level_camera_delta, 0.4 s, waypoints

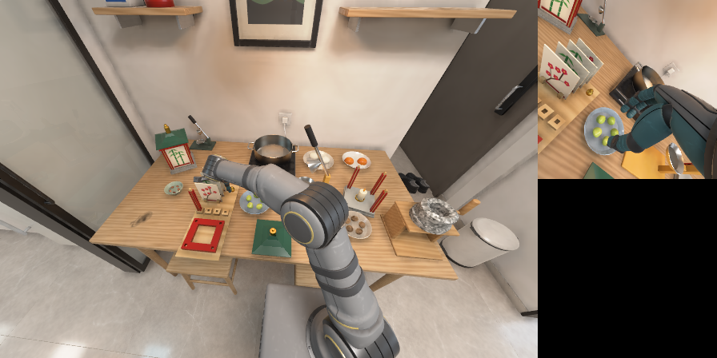R -148 526 478, 0 100 0, 10 0 100, 40, tips 13 13 105, 20 65 106, 6 66 105. Base. Head 6 46. Camera 788, 0 72 70, 100 0 0

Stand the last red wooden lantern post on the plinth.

R499500500500500500501t500500500i500500500m500500500 B484607499
